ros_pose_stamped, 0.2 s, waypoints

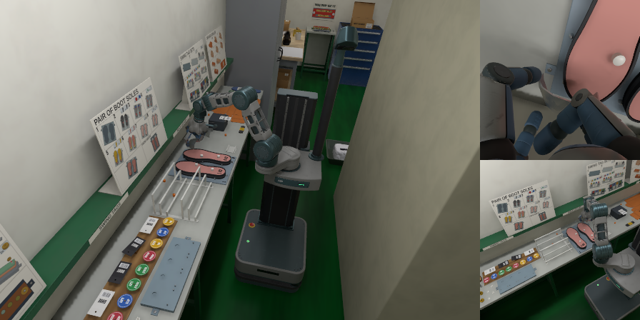R 6 -547 940, -13 -22 -97, 87 -50 0, 80, tips 0 -48 157, -24 0 98, 0 50 158, -54 0 158. Base. Camera 1446 -18 1855, -81 -14 -56, -21 98 5
pose: {position: {x: 0.0058, y: -0.5471, z: 0.9399}, orientation: {x: 0.859, y: 0.496, z: -0.112, w: 0.064}}
gripper: {position: 0.0795}
thumb: {thumb_x: 0.0000, thumb_y: -0.0481, thumb_z: 0.1575}
index: {index_x: -0.0237, index_y: 0.0000, index_z: 0.0985}
middle: {middle_x: 0.0000, middle_y: 0.0504, middle_z: 0.1584}
ring: {ring_x: -0.0536, ring_y: 0.0000, ring_z: 0.1577}
base: {forward: 0.0000, left: 0.0000, turn_left: 0.000}

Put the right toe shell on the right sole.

pose: {position: {x: 0.0434, y: -0.5462, z: 0.9378}, orientation: {x: 0.844, y: 0.522, z: -0.106, w: 0.068}}
gripper: {position: 0.0645}
thumb: {thumb_x: 0.0000, thumb_y: -0.0380, thumb_z: 0.1555}
index: {index_x: -0.0238, index_y: 0.0000, index_z: 0.0982}
middle: {middle_x: 0.0000, middle_y: 0.0318, middle_z: 0.1550}
ring: {ring_x: -0.0529, ring_y: 0.0000, ring_z: 0.1576}
base: {forward: -0.0002, left: 0.0000, turn_left: 0.000}
